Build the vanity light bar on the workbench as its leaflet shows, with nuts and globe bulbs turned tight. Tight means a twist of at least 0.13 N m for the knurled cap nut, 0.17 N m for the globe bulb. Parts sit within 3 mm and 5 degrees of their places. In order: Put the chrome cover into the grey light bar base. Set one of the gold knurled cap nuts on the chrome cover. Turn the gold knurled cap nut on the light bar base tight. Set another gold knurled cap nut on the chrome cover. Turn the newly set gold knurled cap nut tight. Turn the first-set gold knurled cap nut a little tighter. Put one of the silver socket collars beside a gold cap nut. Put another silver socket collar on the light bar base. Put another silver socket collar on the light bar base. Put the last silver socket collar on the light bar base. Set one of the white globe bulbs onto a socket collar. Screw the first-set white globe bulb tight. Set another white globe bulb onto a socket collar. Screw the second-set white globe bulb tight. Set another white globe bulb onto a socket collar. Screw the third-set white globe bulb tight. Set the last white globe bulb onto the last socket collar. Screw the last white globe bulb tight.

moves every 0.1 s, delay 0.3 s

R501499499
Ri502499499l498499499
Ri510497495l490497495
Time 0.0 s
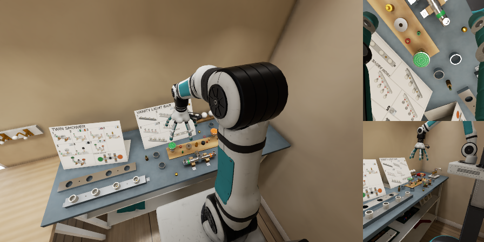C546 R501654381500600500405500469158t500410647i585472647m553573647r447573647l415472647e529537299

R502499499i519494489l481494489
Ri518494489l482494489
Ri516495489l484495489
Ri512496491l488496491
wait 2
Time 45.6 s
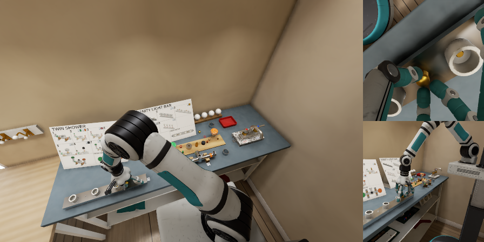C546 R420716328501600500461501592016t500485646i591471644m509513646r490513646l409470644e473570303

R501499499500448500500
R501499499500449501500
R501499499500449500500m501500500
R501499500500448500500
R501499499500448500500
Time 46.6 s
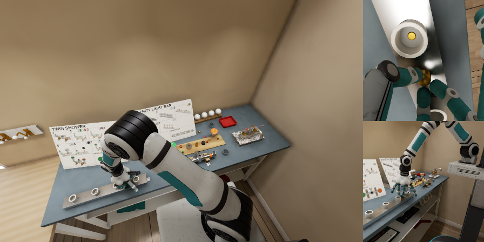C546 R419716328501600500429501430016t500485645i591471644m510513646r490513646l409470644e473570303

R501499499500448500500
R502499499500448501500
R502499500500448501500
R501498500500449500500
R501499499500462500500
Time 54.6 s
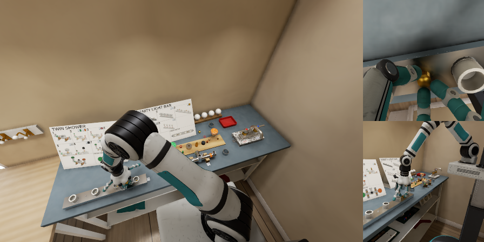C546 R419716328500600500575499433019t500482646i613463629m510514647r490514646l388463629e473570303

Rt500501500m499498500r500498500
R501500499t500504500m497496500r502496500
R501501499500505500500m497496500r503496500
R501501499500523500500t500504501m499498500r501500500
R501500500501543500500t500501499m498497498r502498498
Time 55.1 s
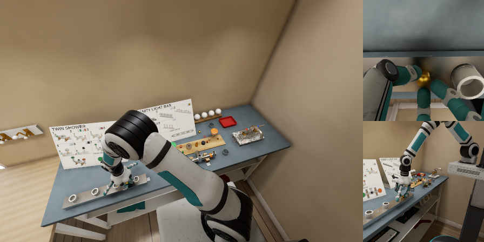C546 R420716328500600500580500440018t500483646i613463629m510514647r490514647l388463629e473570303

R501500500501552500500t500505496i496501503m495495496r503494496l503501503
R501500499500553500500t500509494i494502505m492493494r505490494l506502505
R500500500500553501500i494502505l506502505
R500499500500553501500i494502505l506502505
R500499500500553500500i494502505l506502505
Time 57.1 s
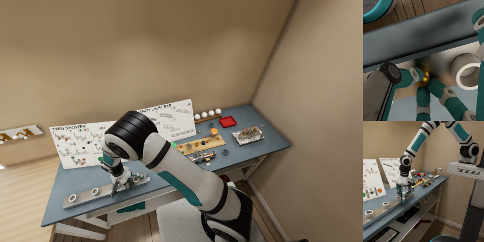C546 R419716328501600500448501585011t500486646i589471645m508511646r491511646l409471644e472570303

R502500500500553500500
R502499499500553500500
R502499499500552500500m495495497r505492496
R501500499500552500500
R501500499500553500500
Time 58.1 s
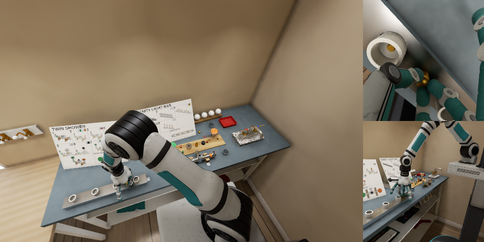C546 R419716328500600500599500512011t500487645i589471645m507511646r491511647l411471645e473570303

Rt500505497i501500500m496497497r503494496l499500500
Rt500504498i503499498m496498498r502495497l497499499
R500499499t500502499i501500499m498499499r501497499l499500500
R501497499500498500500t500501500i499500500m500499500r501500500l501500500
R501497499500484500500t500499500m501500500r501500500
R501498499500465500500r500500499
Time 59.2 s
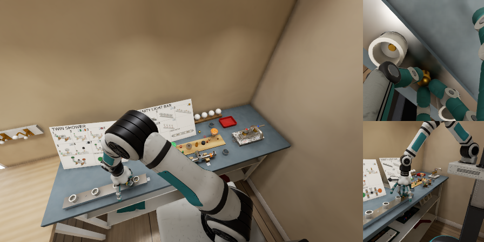C546 R420716328500600499595500530014t500485646i590470645m509513647r491513646l410471644e473570303

R501498500500449501500t500498501i513496492m501501500r499501500l487496492
R502499500500449501500i513496491l488496492
R502499500500449500500i511497492l490497493
R501499499500449500500i509497493l492497494
R501499499500449500500l494498495
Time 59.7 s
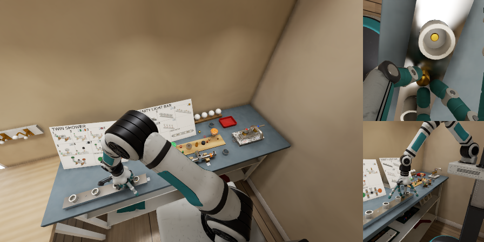C546 R419716328500600500529500596017t500484646i602467638m510514647r490514646l399467638e473570303

R501499499500449500500i502499498l497499497
R501499499500449500500i501500499
R501499499500449500500
R501499500500449500500i501500499
R501499500500449500500i502499498l499500499
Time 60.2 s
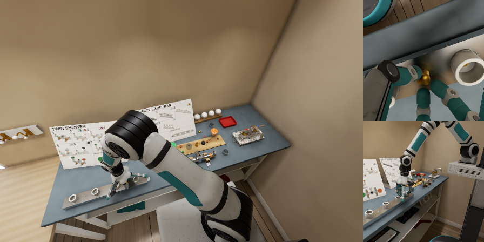C546 R419716328500600500437500578018t500483647i612463630m510514647r490514646l388464630e473570303

R501499499500449500500
R501499499500449500500
R502499499500449500500i501500499m501501500
R502499500500449500500
R501498500500449501500
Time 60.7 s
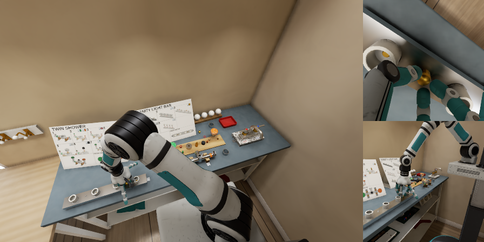C546 R419716328501600500400501492018t500483647i612463630m510513646r490514646l387464629e473570303

R501498499500449501500
R501499499500460500500i502499498
R501500499500481500500
hold
R502499499500500500500i501500499
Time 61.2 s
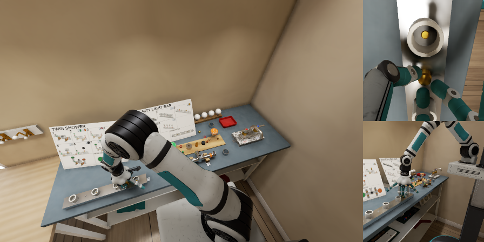C546 R419716328500600500448500415018t500483647i611464631m510514646r490513646l387464629e473569303

hold
R501500499t500504500m498497500r502498501
R501501499500501500500t500505500m497496500r502497500
R501501500500513500500t500505500m497496500r503496500
R501500500500534500500t500502499m499499499r501499499
R501500499500548500500t500506496i499500500m497496496r503496497l503501503
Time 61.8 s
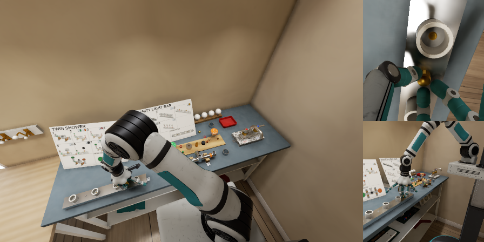C546 R419716328500600500456500410016t500485647i611464631m510513647r491513647l387464629e473570303

R501500499500553500500t500509494i496501503m494493495r504493495l506502505
R501500499500553500500t500510494i494502505m494493495r504492495
R501499499500552500500t500510494i495502504m493494495l506502505
R501499499500553500500i497501502l506502505
R501499500500553500500i498500501m494494496l506502505
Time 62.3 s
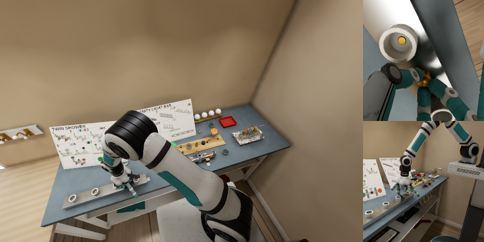C546 R419716328500600500407500463012t500487646i606465635m509511646r493512646l391465632e473570303

R501500500500552500500t500505497i501499499m497498498r502496498l506502504
R501500500500552500500t500504498i505498496m498498499l506502504
R501499500500553500500i507498495r501497499l503501502
R501499500500553500500i508498494l500499500
R501500499500553500500
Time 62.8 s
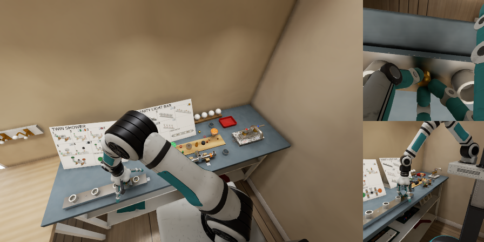C546 R420716328500600500418501557012t500486646i597468642m509511646r492511646l399468639e473570303

R500500499500552500500t500506497l498499499
R501500500500540500500m496499498l498500499
R501500500500520500500i505498496m496499499r501496498
Rr500495498l499500499
hold
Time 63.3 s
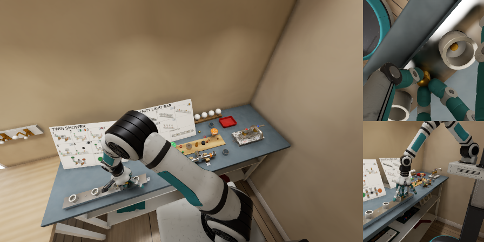C546 R419716328500600499501501600012t500487646i602467639m509511646r492512646l400467639e472570303

hold
R501499500500500500500
hold
hold
hold
Rt500503499i501500499m499500500r500497499
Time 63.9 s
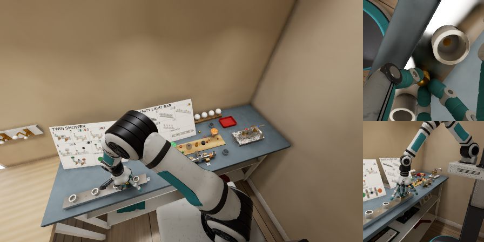C546 R419716328500600499512501599011t500487646i605466636m508511646r492512646l398467638e473570303

Rt500501500i501500500m500499500r500499500
R502500499501499500500t500499500m500501500r500501500
Ri501500499m501501500
Rt500499500r499501500
Rt500499500m501502500r498501500
Rt500495500m503504500r496504500
Rt500491500i503499497m505507500r495506500l495498496
Ri506498495l492497494
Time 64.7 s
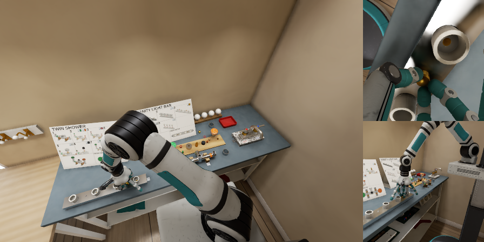C546 R419716328500600500512500599013t500485646i605466636m508511646r492513647l398467638e473570303

Rt500496500i506498495m503504501r498503500l492497493
Ri505498496l494498495
hold
R501498500l497499498
R501497500i501500499
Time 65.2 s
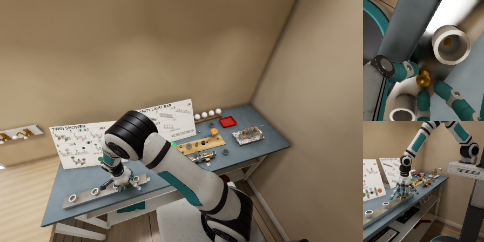C546 R420716328501600500511500599030t500477646i610464632m513518646r487518646l392465633e473570303

R501491500
R502480499
R505468502l499500499
R514457510
R525459521500499500500i502499498
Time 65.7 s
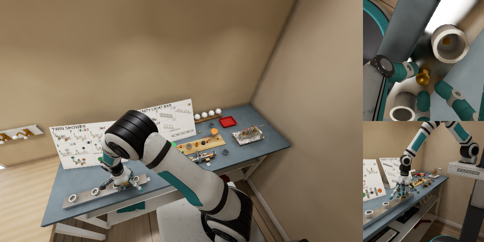C546 R420715328500600500511500599030t500477646i612464630m514519647r487519646l388463630e473569303

R538476532499498500500l498499498
R547492540499497500500
R549499543499496501500
R549500542500496501500l499500499
R550500542500496500500
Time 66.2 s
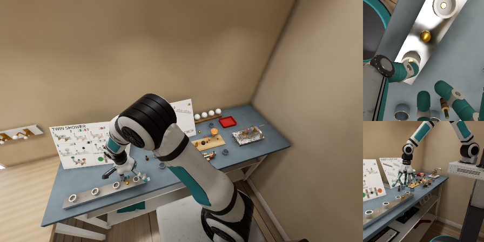C546 R429697337500600499510501600030t500477646i612463630m514519647r487519646l389464631e486556304

R550499542500495500500
R549499542500495500500
R549500542500496500500l498499498
R550500542500496500500
R550499543500495501500
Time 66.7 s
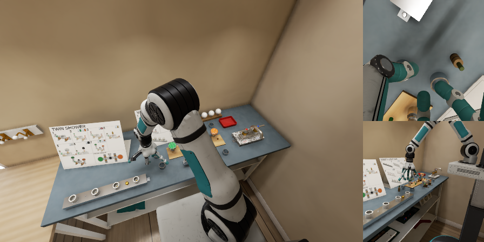C546 R456697360498600498502502600030t500477646i613463629m514519647r487519646l389464631e499554315

R550499542500495501500
R549500542500496500500
R549500542500496500500
R549500542500496500500
R550500542500496500500
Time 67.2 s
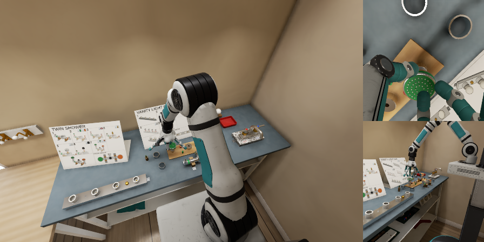C546 R482698383496600496493504600030t500477646i613463629m514519647r487519646l387463629e512556327

R550499542501495501500
R549499543501495501500
R549500542500496500500
R549500542500496500500
R547500541500496501500
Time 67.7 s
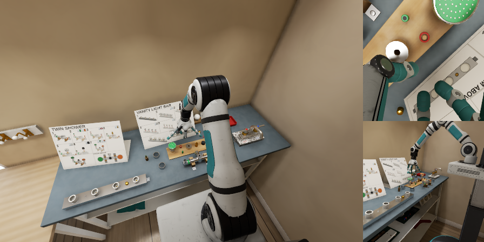C546 R508698407495600495484504599030t500477646i613463629m514519647r487519646l387463629e525564338

R543501536500495501500
R536504529501496500500
R524509520501497500500
R513511511
R505506504
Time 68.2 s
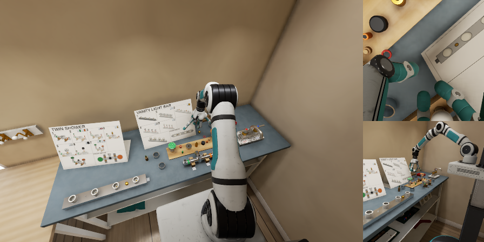C546 R533699429494600493476505597030t500477646i613463629m514519647r487519646l387463629e537578349

hold
R500499499
hold
R500503499
R499513499
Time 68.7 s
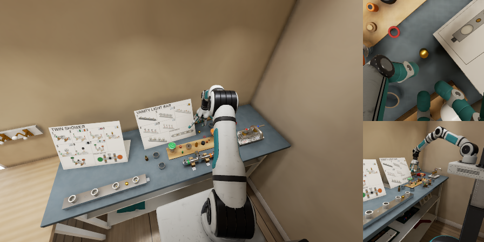C546 R541702436494600494473504596030t500477646i613463629m514519647r487519646l387463629e541586353

R499523499
R499528499
R499529498
R498529496
R497527494
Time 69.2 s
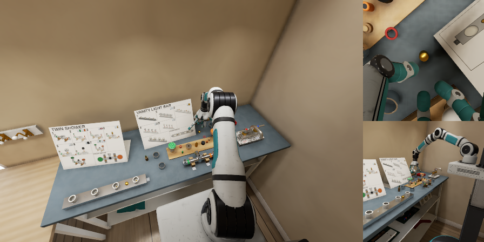C546 R540708436494600494473504596030t500477646i613463629m514519647r487519646l387463629e541589354

R497521494
R498514495
hold
hold
hold
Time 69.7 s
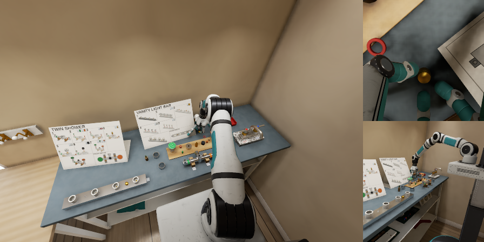C546 R539723434494600494473504596030t500477646i613463629m514519647r487519646l387463629e540598357

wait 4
R500499498
hold
hold
Rm499499500r500499500
Rt500504500m497496500r502497500
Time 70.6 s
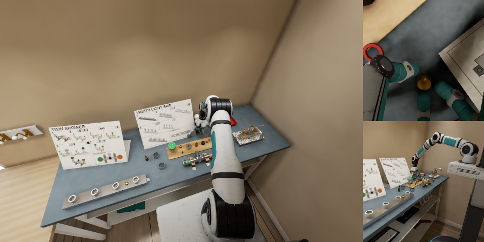C546 R539725434494600494473504596030t500477646i613463629m514519647r487519646l387463629e540599357

Rt500507500r503496500
R500499499t500505500m497496500r503496500
Rt500505500m497496500r503496500
Rt500504500m497496500r503496500
Rt500501499i499500501m499498499r501499499l501500501
Rt500504497i498501502m497496497r503497497l502501502
Rt500508495i495502505m495494495r504494495l505502505
